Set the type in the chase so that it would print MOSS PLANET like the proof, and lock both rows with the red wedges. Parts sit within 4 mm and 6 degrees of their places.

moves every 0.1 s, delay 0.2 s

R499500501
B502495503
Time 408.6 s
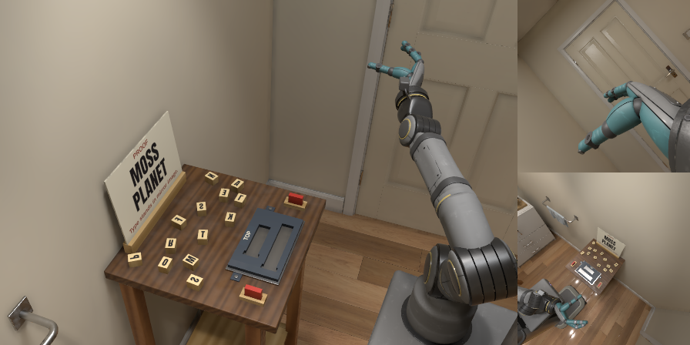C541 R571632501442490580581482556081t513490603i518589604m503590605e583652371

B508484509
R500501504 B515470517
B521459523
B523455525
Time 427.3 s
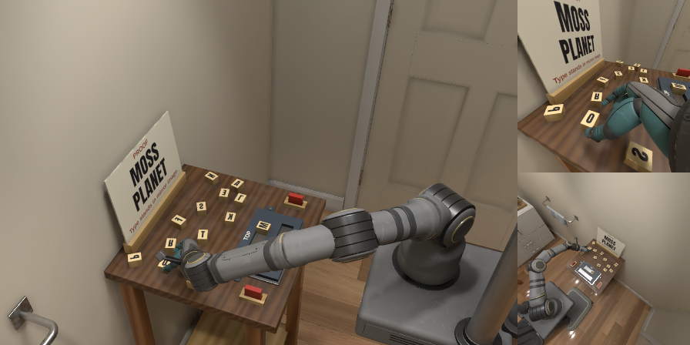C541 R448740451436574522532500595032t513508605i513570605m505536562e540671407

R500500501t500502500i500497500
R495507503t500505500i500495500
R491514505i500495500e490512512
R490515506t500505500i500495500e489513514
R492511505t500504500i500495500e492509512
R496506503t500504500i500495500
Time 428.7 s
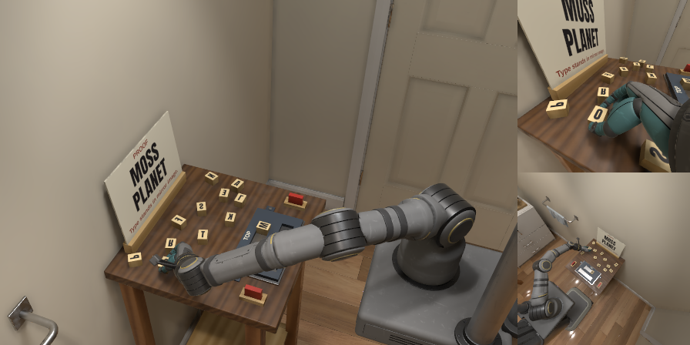C541 R444746453436574522532500595016t513519604i513558605m505536560e536675412

Rm500500497
R500497501
R501492501i502484495m500500497
R503482502500499500500e503481504
R506474504500496500500e507468507
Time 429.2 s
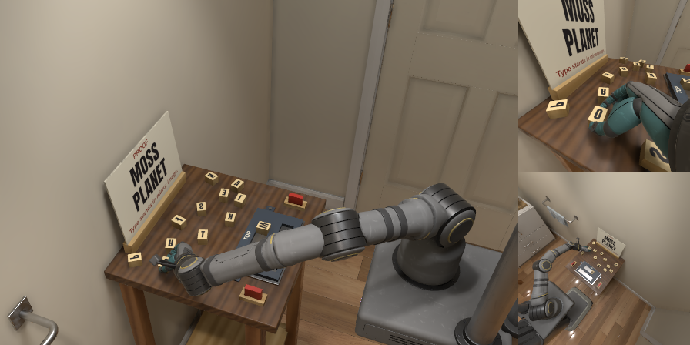C541 R444745453436574522532500595016t513519604i513558605m505536557e536675412

R516472510499487501500m500500498e517452503
R528477515498478501500e528447495
R538486519497471500500e534457482
R544497521496468499500t502516496m500501498
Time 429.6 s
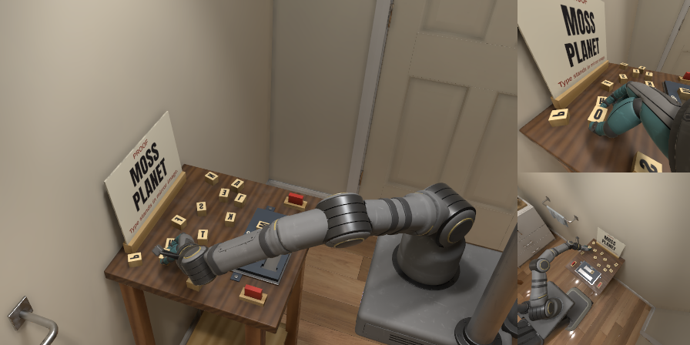C541 R449736455433573512518501598016t513519604i513558605m505536555e542660412

R549503524495466498500e523522449
R552501525494463497500e510538458
R551494526495459499500e493534485
R552494527496456500500
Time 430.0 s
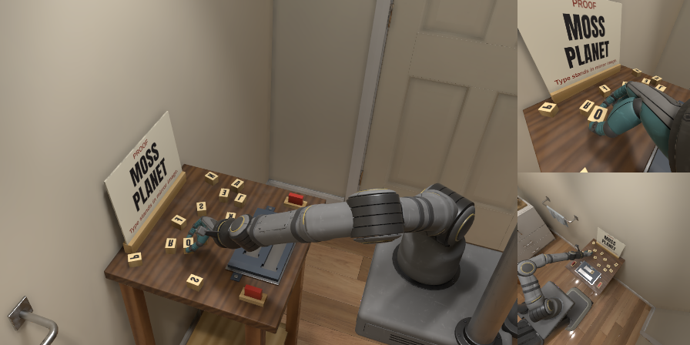C541 R464736461436575484482506598016t513519604i513558605m505537553e551662397

R554497529496454499500
R555499529496454498500
R553499527496456497500e463511569
R545499523496463497500e472514560
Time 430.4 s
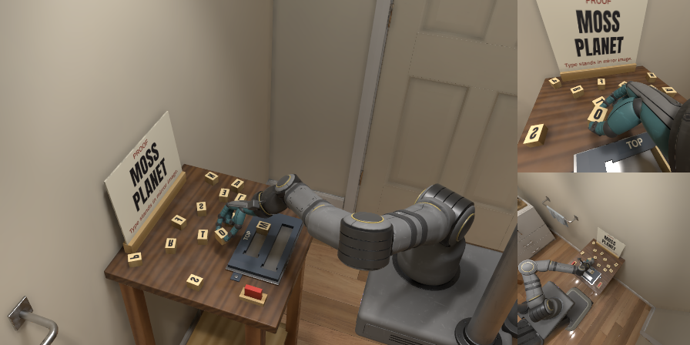C541 R484735469456574450434511574016t513519604i513558605m505537553e540668408

R534500518497472498500e482513547
R519502511498483499500e490509529
R509505506
R502511502
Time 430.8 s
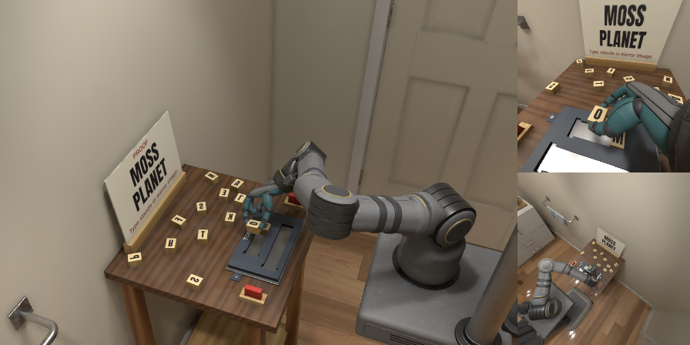C541 R500734476484573434409515539016t513519604i513558605m505537553e533672426

R500515501
R500514500
R500510500
R500505501
